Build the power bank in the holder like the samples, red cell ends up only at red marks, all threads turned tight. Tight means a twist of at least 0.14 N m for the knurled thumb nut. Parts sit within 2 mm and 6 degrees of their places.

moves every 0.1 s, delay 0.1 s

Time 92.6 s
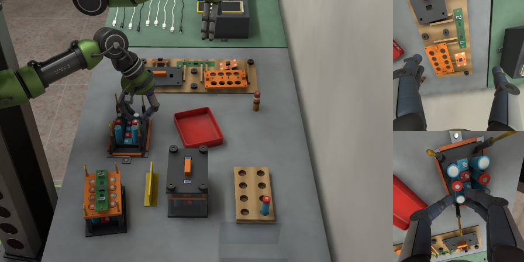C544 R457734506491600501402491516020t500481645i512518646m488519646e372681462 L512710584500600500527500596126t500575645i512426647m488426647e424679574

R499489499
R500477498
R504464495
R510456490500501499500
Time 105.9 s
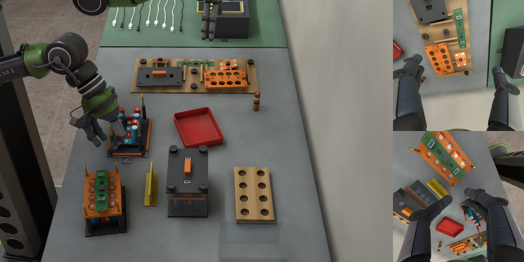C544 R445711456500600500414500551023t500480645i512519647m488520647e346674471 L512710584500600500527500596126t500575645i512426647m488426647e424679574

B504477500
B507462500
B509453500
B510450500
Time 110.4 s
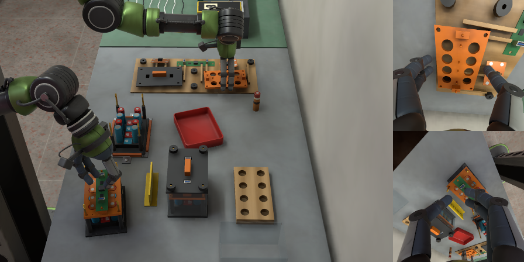C544 R445711426500600500414500551023t500480645i512519647m488520647e346674441 L521745563500600500496500600096t500557646i512444647m488444647e436675546

Lt500494500
Lt500496500i500503500m500503500
Lt500490500i500507500m500507500
Lt500484499i500513500m500513500
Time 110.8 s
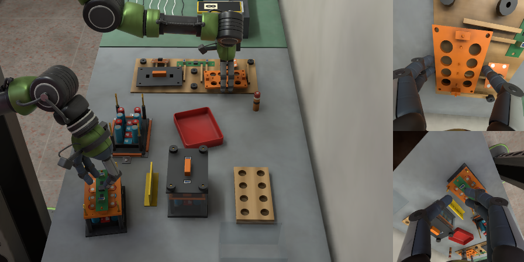C544 R445711426500600500414500551023t500480645i512519647m488520647e346674441 L521747563500600500496500600090t500554646i512447647m488447647e436675546

Lt500498500i500502500m500502500
Lt500498500i500502500m500502500
Lt500492500i500507500m500507500
Lt500484499i500512500m500512500
Lt500483499i500513500m500513500
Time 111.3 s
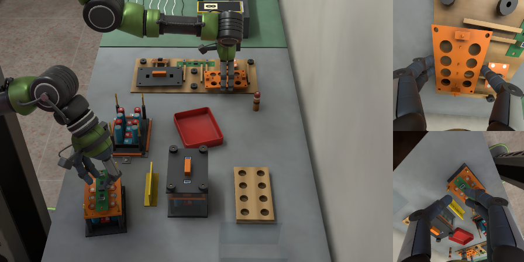C544 R445711426500600500414500551023t500480645i512519647m488520647e346674441 L521747563500600500496500600083t500550646i512450647m488449647e436675546

L499498500t500483499i500514500m500514500
L499491500
L498482499500501500500t500485499i500513500
L495471497500503500500m500513500
L490463492500506500500t500486500i500512500m500512500
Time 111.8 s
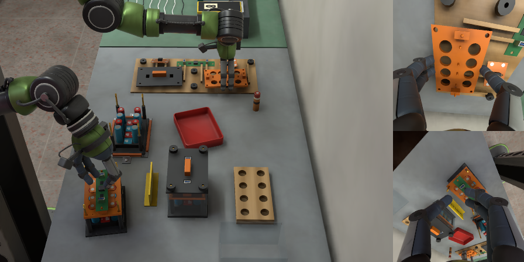C544 R445711426500600500414500551023t500480645i512519647m488520647e346674441 L521746563501600500496500600080t500548645i512450647m488450647e436675546

L480459483500514500500
L470459472500522500500
L458466462500529501500t500486499
L452473456500534500500t500485499
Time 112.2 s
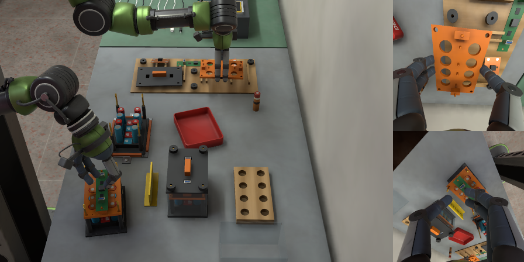C544 R445711426500600500414500551023t500480645i512519647m488520647e346674441 L516733559501600500509500600081t500548645i512450647m488450647e428678546

L448479453500537500500m500513500
L446482452500538500500
L446483451500539500500
L446483451500539500500
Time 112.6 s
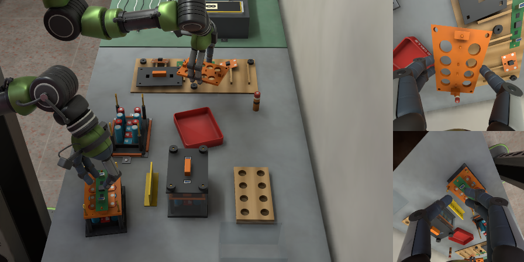C544 R445711426500600500414500551023t500480645i512519647m488520647e346674441 L503726547501600500541500591081t500548645i512450647m488450647e408681546

L446483451500539501500
L446483452499539501500
L446483452499539501500
L446483452499539500500
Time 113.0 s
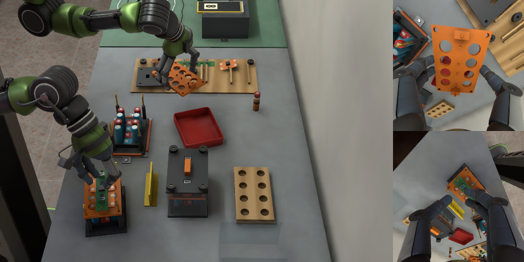C544 R445711426500600500414500551023t500480645i512519647m488520647e346674441 L484720529500600501578499562081t500548645i512450647m488450647e392681551

L447484452499537500500
L450486454499536501500
L455492458499532501500
L462500464499528501500
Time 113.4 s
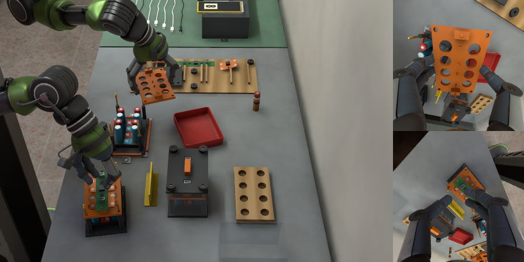C544 R445711426500600500414500551023t500480645i512519647m488520647e346674441 L467715514501600501597499525081t500548645i512450647m488450647e384678562

L473510475499520501500
L484518485
L492517493
L496511497500502500500
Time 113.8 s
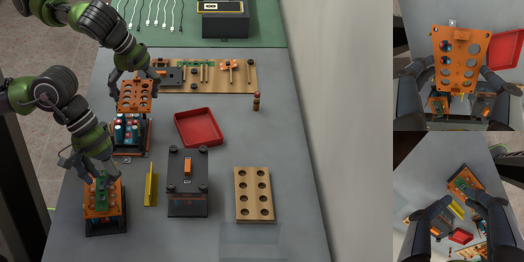C544 R445711426500600500414500551023t500480645i512519647m488520647e346674441 L457717505500600500600500500081t500548645i512450647m488450647e384677568

L498504499500501500500
hold
L500500500
hold
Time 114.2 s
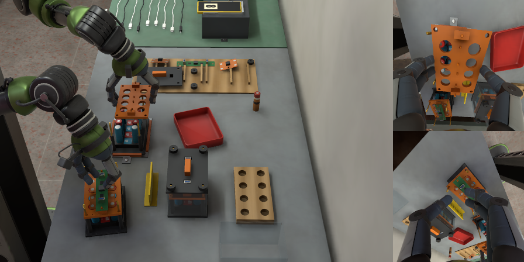C544 R445711426500600500414500551023t500480645i512519647m488520647e346674441 L456719504500600500600500498081t500548645i512450647m488450647e383677569

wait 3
L500500500
hold
hold
L499500500
L497500499
L495500499
L493500498
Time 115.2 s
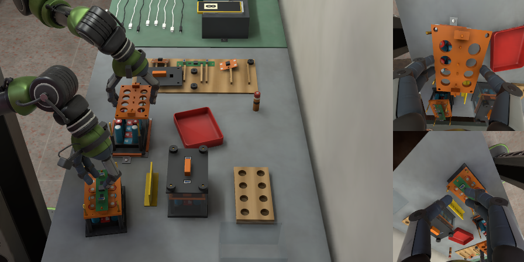C544 R445711426500600500414500551023t500480645i512519647m488520647e346674441 L456720504500600500600500498081t500548645i512450647m488450647e383677569

L492501498
L492501498499500501500
L492501498
L493501498
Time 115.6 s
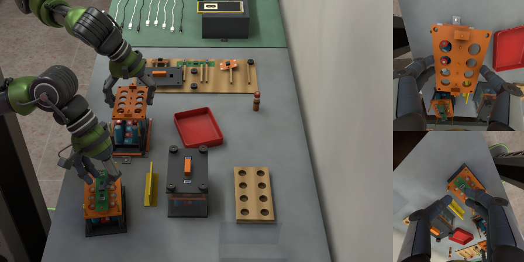C544 R445711426500600500414500551023t500480645i512519647m488520647e346674441 L454720504500600500600500498081t500548645i512450647m488450647e384676571

L493501498
L493502498
L494504498
L496506499
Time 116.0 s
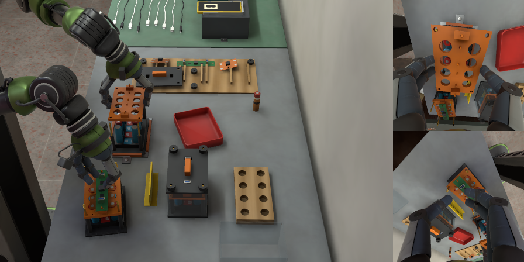C544 R445711426500600500414500551023t500480645i512519647m488520647e346674441 L452720503499600499600501498081t500548645i512450647m488450647e384676572

L498507499
L499507500
L500507500
L500507500
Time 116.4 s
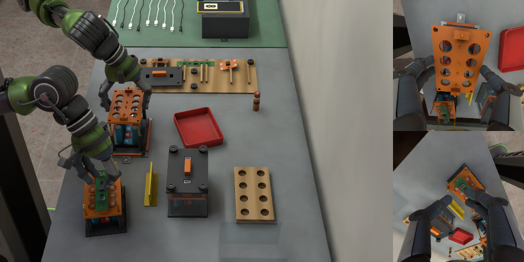C544 R445711426500600500414500551023t500480645i512519647m488520647e346674441 L451722503499600499600501498081t500548645i512450647m488450647e384676573

L500507500
L500507500t500487500m500512500
L500507500
L500507500
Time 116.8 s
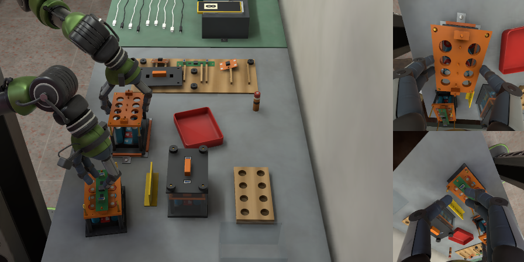C544 R445711426500600500414500551023t500480645i512519647m488520647e346674441 L451725503499600500600501498081t500548645i512450647m488450647e384676573

L500507500
L500507500t500485499m500513500
L500507500i500513500
L500507500
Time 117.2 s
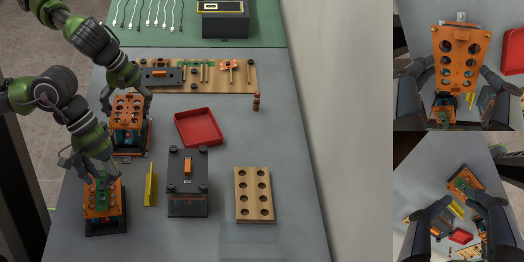C544 R445711426500600500414500551023t500480645i512519647m488520647e346674441 L451727503499600499600501499081t500548645i512450647m488450647e384676573

L500507500
L500507500
L500508500
L500508500
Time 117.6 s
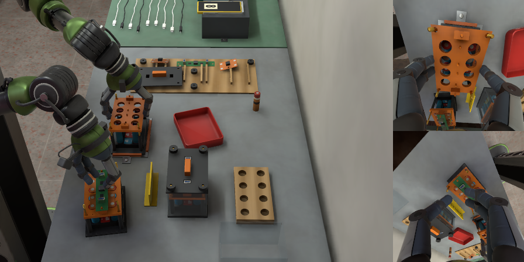C544 R445711426500600500414500551023t500480645i512519647m488520647e346674441 L451730503499600500600501498080t500548645i512450647m488450647e384676573

L500507500
L499506500
L499506500
L499507500t500487500i500512500m500512500
